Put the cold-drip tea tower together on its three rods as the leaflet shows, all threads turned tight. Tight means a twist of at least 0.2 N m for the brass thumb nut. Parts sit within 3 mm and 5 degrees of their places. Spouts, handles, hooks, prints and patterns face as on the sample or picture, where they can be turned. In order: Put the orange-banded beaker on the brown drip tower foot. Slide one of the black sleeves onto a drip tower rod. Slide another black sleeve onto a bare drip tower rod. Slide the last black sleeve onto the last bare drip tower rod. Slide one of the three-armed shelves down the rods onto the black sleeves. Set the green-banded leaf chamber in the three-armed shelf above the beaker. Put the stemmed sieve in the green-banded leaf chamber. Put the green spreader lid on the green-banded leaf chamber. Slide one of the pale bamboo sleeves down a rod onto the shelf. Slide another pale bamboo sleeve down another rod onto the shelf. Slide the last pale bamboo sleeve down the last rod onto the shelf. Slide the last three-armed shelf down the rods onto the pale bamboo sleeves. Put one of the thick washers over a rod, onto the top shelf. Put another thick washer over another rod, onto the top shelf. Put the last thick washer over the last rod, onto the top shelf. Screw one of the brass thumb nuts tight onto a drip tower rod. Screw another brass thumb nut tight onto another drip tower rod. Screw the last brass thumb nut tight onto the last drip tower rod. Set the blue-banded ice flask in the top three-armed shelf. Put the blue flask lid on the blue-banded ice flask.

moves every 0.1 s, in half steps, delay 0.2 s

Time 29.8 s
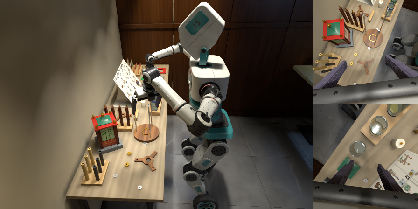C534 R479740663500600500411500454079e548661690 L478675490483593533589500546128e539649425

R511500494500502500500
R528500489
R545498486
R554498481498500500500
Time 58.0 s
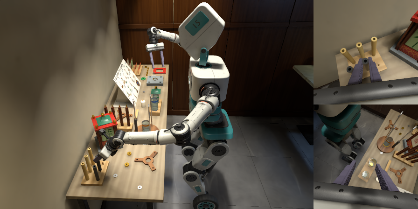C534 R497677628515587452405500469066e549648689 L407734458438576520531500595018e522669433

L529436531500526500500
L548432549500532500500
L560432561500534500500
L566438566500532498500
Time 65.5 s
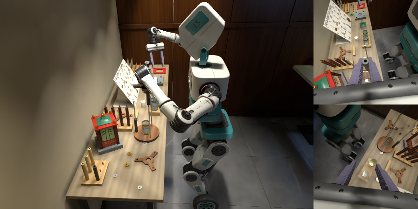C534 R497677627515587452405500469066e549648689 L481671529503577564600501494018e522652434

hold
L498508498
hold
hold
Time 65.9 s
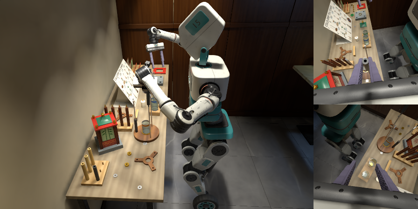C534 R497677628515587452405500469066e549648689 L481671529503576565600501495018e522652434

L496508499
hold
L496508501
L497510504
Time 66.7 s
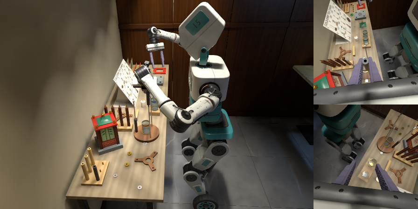C534 R497677627515587452405500469066e549648689 L481671529504577564600500494018e522652435

L503508505
L504508503
L504508499
hold
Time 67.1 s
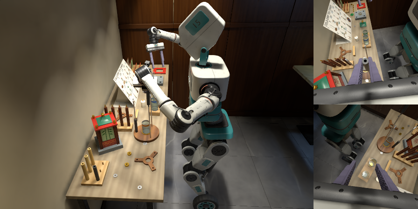C534 R497677627515587452405500469066e549648689 L481671530503577564600501495018e522652434

L505508497
L503508494
L503508494
hold
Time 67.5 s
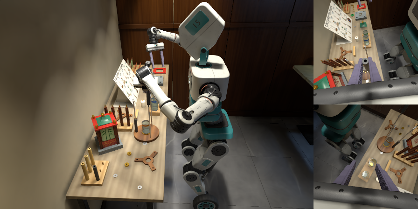C534 R497677628515587452405500469066e549648689 L481671530502576565600502495018e523652434

L501508494
L499508494
L499510496
L496510497
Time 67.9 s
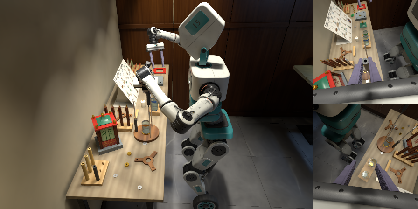C534 R497677628515587452405500469066e549648689 L481671529503576565600501495017e523653433

L494510499
hold
L494510499
L492508501
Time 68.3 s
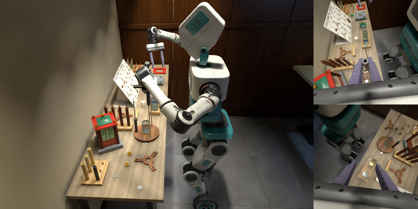C534 R497677628515587452405500469066e549648689 L481671529504576565600500494017e522652434

L491508503
hold
L495510505
L497508506
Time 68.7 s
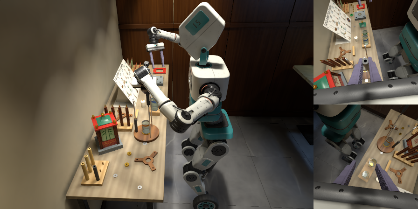C534 R497677627515587452405500469066e549648689 L480671529504576564600500494017e521652435

L497508506
L499508508
L501508508
L503508507
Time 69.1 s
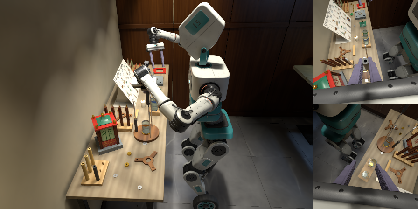C534 R497677627515587452405500469066e549648689 L480671530504577564600500494017e521652435

L505508505
L505506505
L508506503
L508506501
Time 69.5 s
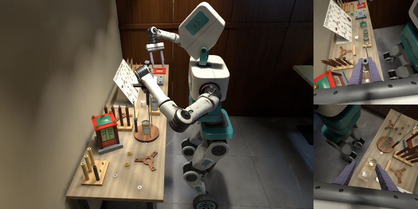C534 R497677627515587452405500469066e549648689 L480671530502577564600501495017e521652435

L506508499
L502502502
L502504502
L502506502500500500500
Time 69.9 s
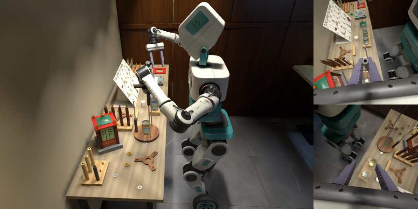C534 R496677628515587452405500469066e549648689 L481672530503577564600501495017e522652434

L500508502
L500506500500500500500
L500506500
L498508500500500502500
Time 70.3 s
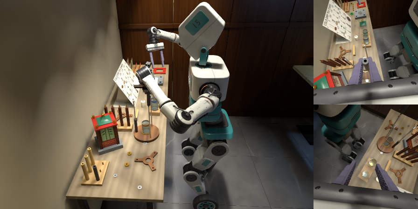C534 R496677627515587452405500469066e549648689 L481673530502577564600501495017e522653434

L498508500
L500508500
L500508500
L500508500
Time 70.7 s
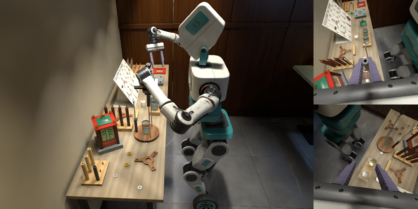C534 R497677628515587452405500469066e549648689 L481674530502577564600502494017e522653434

L500508500
L500512500
hold
L500514500498500500500
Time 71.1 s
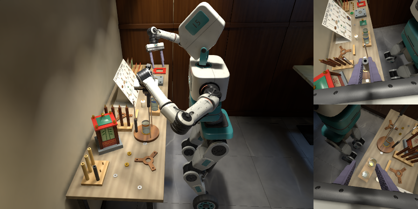C534 R497677628515587452405500469066e549648689 L481675530501577564600503495017e523654433

L500512500
hold
L500510500498500498500
hold
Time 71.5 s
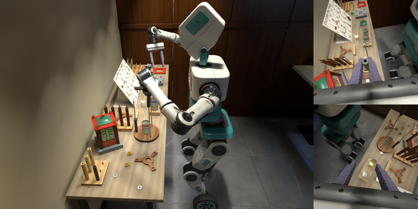C534 R497677628515587452405500469066e549648689 L481675530501577564600503495017e523654433

L498500500500500500500
hold
hold
hold
L500500500
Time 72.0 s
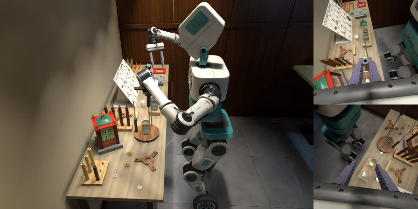C534 R497677628515587452405500469066e549648689 L481675530501577564600502495017e523654433

L500502500
L500518500
L500538500
L500564500
L498588500
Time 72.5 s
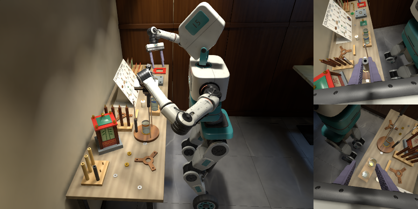C534 R497677627515587452405500469066e549648689 L481675530501576565600503495017e524655433

L496596497
L499598496
L498598498
L500570500
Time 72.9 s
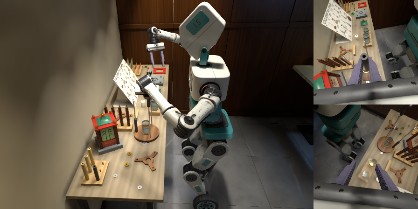C534 R497677628515587452405500469066e549648689 L481688530501576565600503495018e526661430

L502566500
L502566500
L502566502e505510497
L502566502
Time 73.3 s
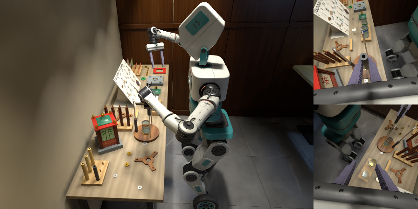C534 R497677627515587452405500469066e549648689 L481703530501576565600503495018e528665430

L502564502
L502564500
L502564500
L502564500
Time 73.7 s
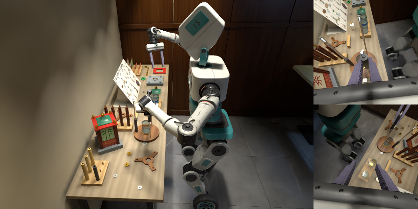C534 R496677627515587452405500469066e549648689 L481716530502577564600502495018e528668429

L502564500
L502564500
L502562500
L502558500
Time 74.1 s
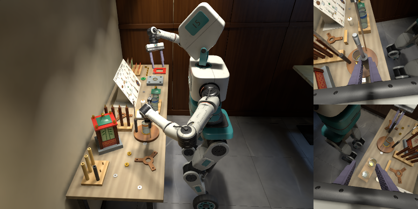C534 R496677628515587452405500469066e549648689 L481730530502577564600502495018e528672430

L502546500
L502528500
hold
L502506500
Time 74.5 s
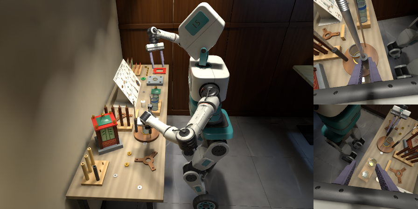C534 R496677627515587452405500469066e549648689 L481740530502576564600502495017e528676430

hold
hold
L500500500500500500500
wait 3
L500498500500500500517
hold
hold
L500500500
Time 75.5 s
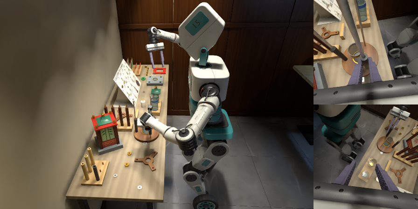C534 R496677628515587452405500469066e549648689 L481740530502577564600501495017e528676431

hold
hold
L501498496500500502500
L500488488
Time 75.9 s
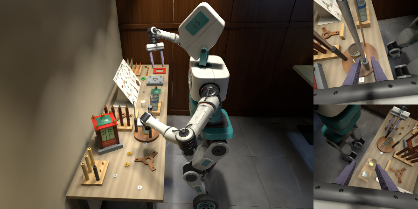C534 R496677628515587452405500469066e549648689 L481740530502577564600501495034e528676431

L500474478
L498462467
L498456463
L497462469498498500500
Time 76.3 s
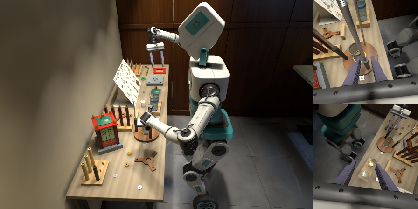C534 R496677628515587452405500469066e549648689 L481737526501577564600502495034e531673428

L497470473498492498500
L494466466498482498500
L486460455498472498500
L477462445496466497500
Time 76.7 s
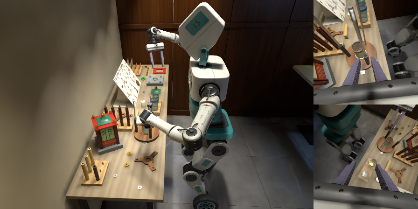C534 R496677628515587452405500469066e549648689 L480729519499577564600501500034e537670425

L468470440496464497500
L458480438496462497500
L450488436496462499503
L442498437496462499500
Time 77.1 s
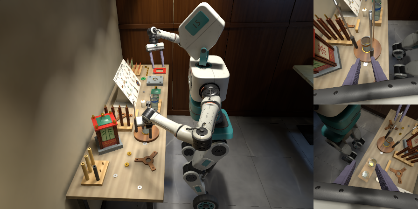C534 R497677628515587452405500469066e549648689 L474721507484579560597500525034e546666421

L436506434496462499500
L436510434496464497500
L436510434496464497500
L436510434496462497500
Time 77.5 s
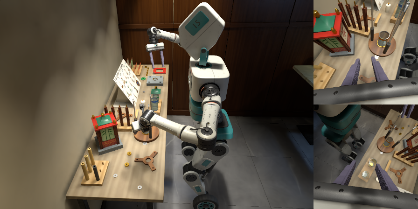C534 R496677628515587452405500469066e549648689 L462721493469581551585500552037e547666421

L436510434496462497500
L436508434496462497500
L436508434496462497500e474496508
L436508434496462497500
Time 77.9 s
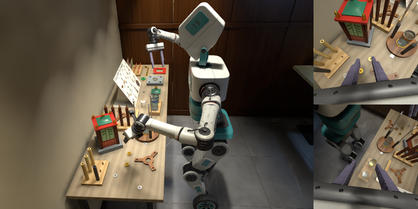C534 R497677628515587452405500469066e549648689 L448723478459583539568499574037e544667422

L436508434496462499500
L438510434496462497500
L437508432496462497500
L437508432496462497500
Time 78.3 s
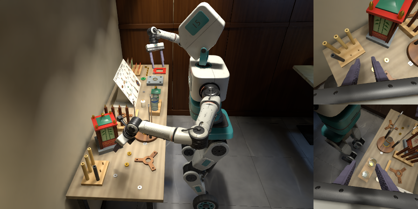C534 R496677628515587452405500469066e549648689 L434725464452584524544500590037e537667425

L440508437498464498500
L447508444498468498500
L457506454498472498500
L471504469498480498500
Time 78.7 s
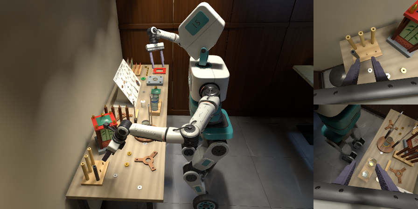C534 R496677628515587452405500469066e549648689 L421727449450586509518500598037e527668430

L483502481498490500500
hold
hold
hold
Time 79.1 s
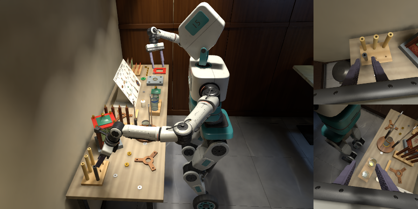C534 R496677628515587452405500469066e549648689 L415728443450587502506500600037e523668433

L492514501
L482530501502498500500
L477542502
L475544502
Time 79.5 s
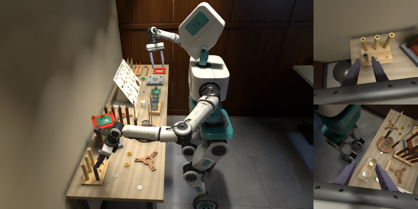C534 R497677628515587452405500469066e549648689 L414729443450587502506501600037e522669434

L475542502
L478538500
L486524500
L494512501
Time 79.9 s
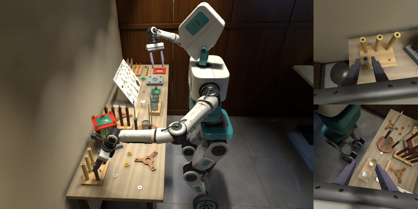C534 R496677628515587452405500469066e549648689 L408739444450587503505500600037e516673439

hold
hold
L498500500500500500471
hold
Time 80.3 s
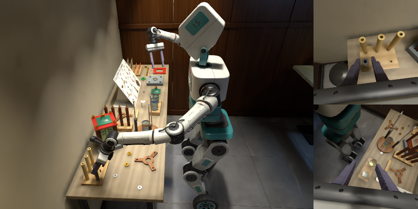C534 R496677628515587452405500469066e549648689 L407741444450587503505500600037e515674440

L500498500
hold
hold
hold
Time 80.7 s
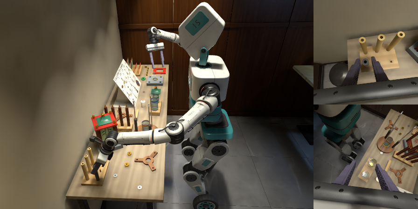C534 R497677628515587452405500469066e549648689 L407741444450587503505500600019e515674440

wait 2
L500484500
L500466500
L500458500
L501458504500502500500
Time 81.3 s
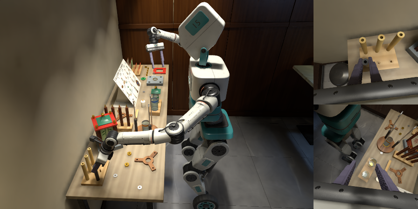C534 R496677627515587452405500469066e549648689 L407739443450586503505500600019e516672439

L511458516500506500500e510478488
L523456532500510500500e518476481
L537452557500512500500
L548450575500514498500
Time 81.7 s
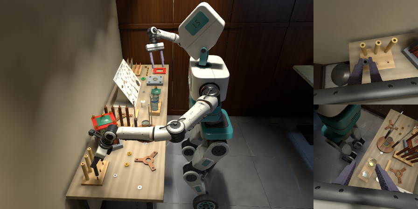C534 R496677627515587452405500469066e549648689 L409729446450586504508500600019e518668437

L554450585500516498500
L556452585502518498500
L554452585502518498500
L554450587500516498500
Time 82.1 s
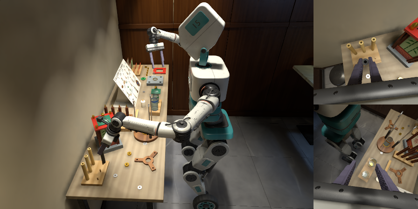C534 R497677628515587452405500469066e549648689 L419719462451586509519501598019e524664432

L556450587500516498500
L556450587500516500500
L554450587502516500500
L554450587502518498500e490474508
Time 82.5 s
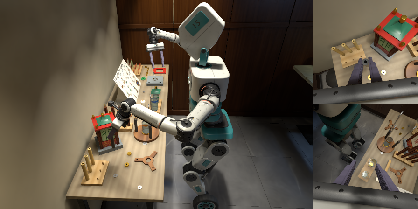C534 R496677628516587452405500469066e549648689 L431708481452587515530500595019e526661431

L554452587500518498500e483474513
L554450585500516498500e481476515
L554450585500516498500
L554450585500516500500
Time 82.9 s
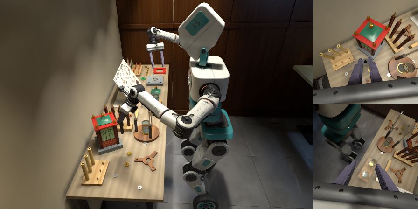C534 R496677628515587452405500469066e549648689 L443697500454587521542500591019e523656433

L556452587500516500500
L554450585502518500500
L554450585502518498500
L554450585500516498500
